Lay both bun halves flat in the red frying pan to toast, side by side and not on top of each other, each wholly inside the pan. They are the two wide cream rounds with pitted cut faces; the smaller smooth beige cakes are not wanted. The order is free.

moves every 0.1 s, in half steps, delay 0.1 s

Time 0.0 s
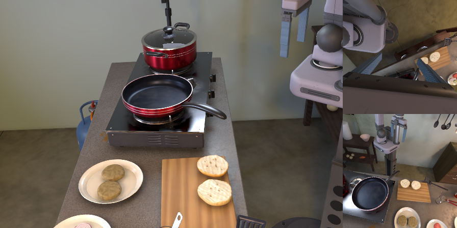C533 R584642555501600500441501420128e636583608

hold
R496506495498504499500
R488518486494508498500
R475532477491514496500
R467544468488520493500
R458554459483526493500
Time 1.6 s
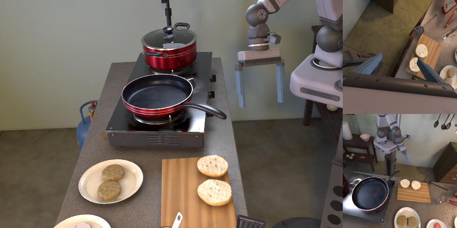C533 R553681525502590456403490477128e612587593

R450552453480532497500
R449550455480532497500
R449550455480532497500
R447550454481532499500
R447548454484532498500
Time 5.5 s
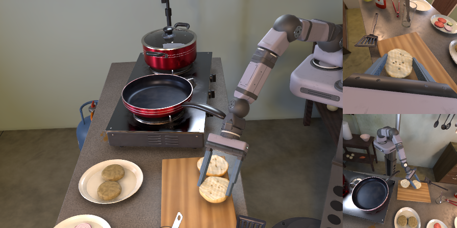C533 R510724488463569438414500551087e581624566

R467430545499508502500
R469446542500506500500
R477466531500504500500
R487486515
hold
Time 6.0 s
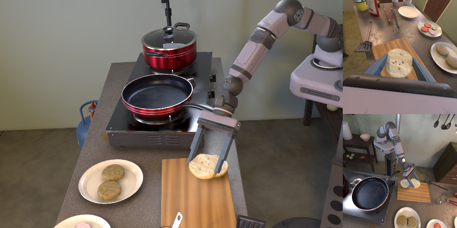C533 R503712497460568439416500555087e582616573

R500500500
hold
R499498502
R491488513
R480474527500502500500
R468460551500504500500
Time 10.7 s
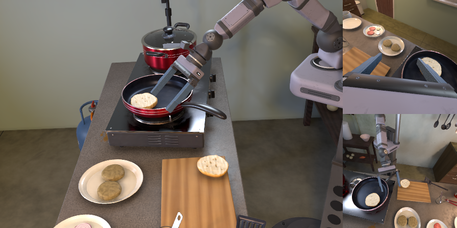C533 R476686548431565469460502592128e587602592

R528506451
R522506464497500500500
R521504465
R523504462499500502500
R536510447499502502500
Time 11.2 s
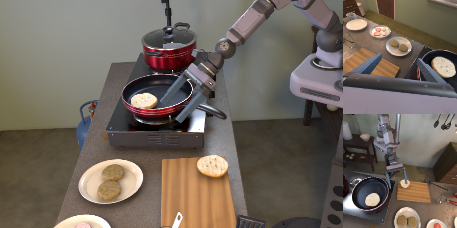C533 R481687539430564468461503592128e590601587

R552516426
R564522413499504502500
R568524411499504502500
R572528416499504502500
R573532422499504502500
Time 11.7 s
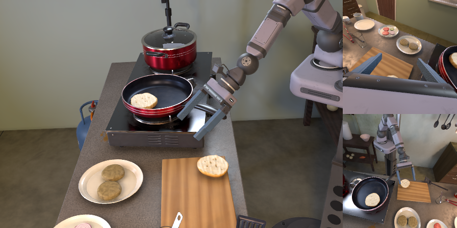C533 R498693517428562470464503593128e596601576

R577542430499506502500
R579548439499506502500
R581560461500508500500
R579570487501510498500
R565574523502512497500
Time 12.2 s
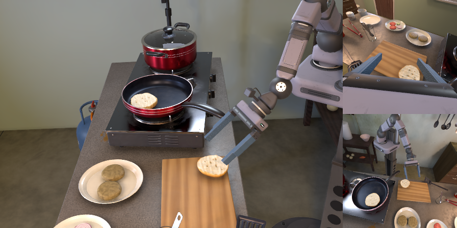C533 R519708505425562476471503596128e602606563

R544570555504512495500
R521554570505510496500
R501536573504508498500
R491520556502506497500
R489510534
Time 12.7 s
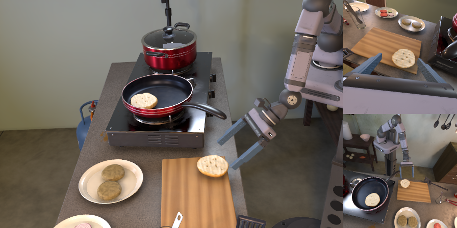C533 R524720521425564484480500598128e601608562

R493506517
hold
hold
hold
R490512500
R477528501
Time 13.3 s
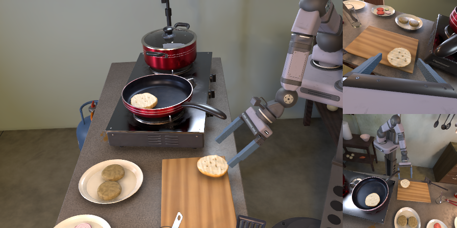C533 R523722523425565485480500598128e599609562

R465542497
R459548495
R462544494
R469536495
R478524496
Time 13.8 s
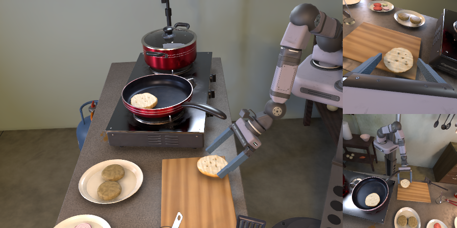C533 R513733522425565485480500598128e591620559

R487514498499500502460
R492506497499500502460
R496504499500500500471
R497504500500500500497
hold
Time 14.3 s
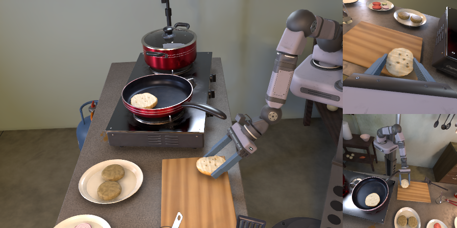C533 R511735521425564485480500598086e590622559

hold
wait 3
R502488497502502501500
R504472491503504502500
R511456476502504504500
R517446460502504504500
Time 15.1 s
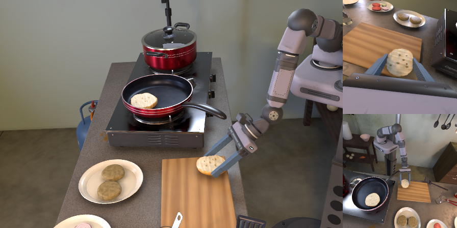C533 R511731520424564487482499598086e593620558

R512430454500502503500
R501422458499500502500
R492434474499498502500
R491454488
R492476497
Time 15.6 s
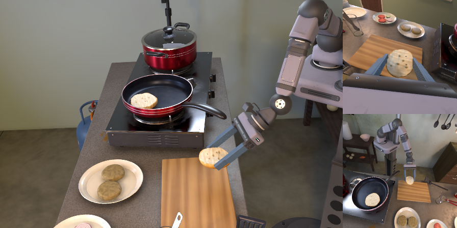C533 R512714511422562487483499598086e599612559

hold
hold
hold
R492482501
R481460506500498500500
R466438519
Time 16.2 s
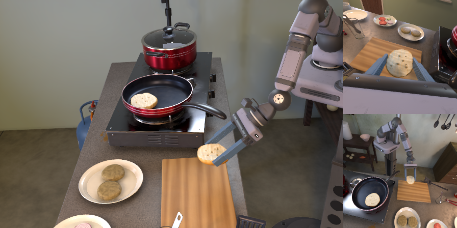C533 R510708511422562487482499598086e599610562

R454428538498496499500
R447426555498496499500
R445432568501496498500
R445440578501496498500
R444448586500496500500
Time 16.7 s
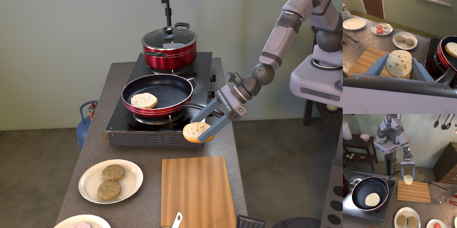C533 R496690526424563484478499598086e598600576

R448456591500496500500
R450460595500496500500
R455468598500496500500
R460478598500496500500
R473488577502496501500
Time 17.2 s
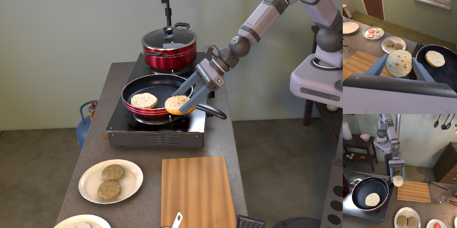C533 R485681549425563480475500597086e596595590

R483496550
R489500534
R491500533500500500500
R491500536500498500500
R492502538
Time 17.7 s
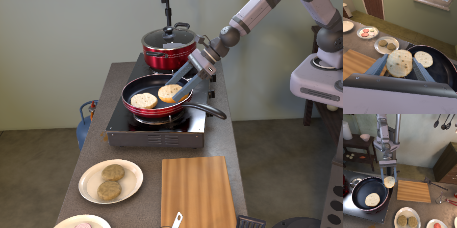C533 R480680561425563479473499596086e596595595

R489506549500498500500
R488512563
R486518577500496500500
R488528583
R490538587500496500500
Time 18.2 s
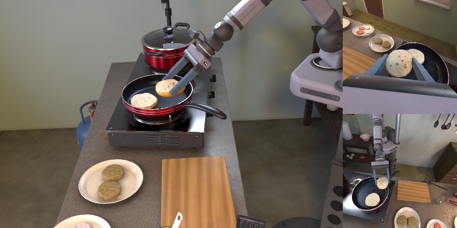C533 R477683578426563477470500595086e592596602

R495546581500496500500
R497550572501496498500
R500552554501496498500
R500548540
R503546527500498500500
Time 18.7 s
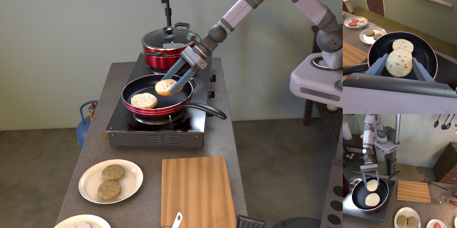C533 R476696596427564474466500594086e585601611

R501540516
R500532507
R500522500501500498533
R501512498
hold
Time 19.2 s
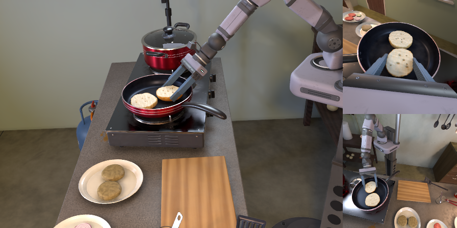C533 R477704599428564474466500594116e582605612

hold
hold
hold
R504486501
R508472503
R515456506
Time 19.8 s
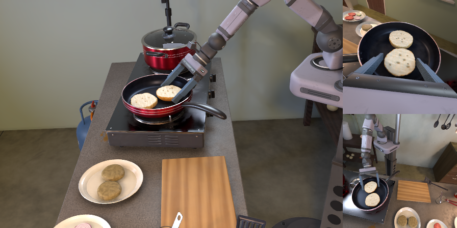C533 R478701599428564474466500594119e583603612

R521446508500500500509
R529432511
R535424513
R537424514
R535432513
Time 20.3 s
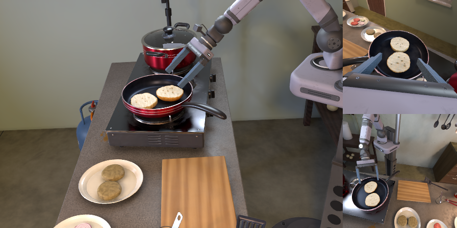C533 R485684602428564474466500594128e597593612

R527450510
R518468506
R508486503
R502496501
hold
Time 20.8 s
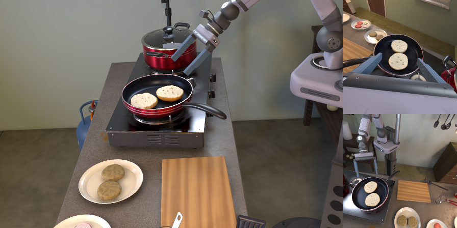C533 R490676604428564474466500594128e604589612

hold
hold
hold
hold
hold
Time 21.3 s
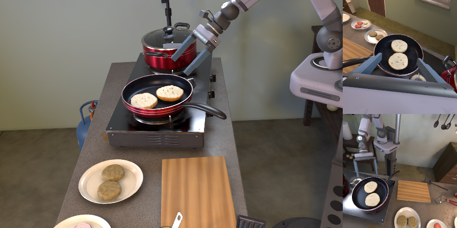C533 R490676604428564474466500594128e604589612

hold
hold
hold
hold
hold
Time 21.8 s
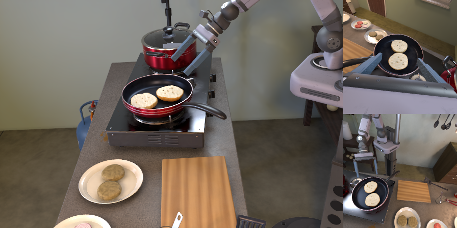C533 R490676604428564474466500594128e604589612

done
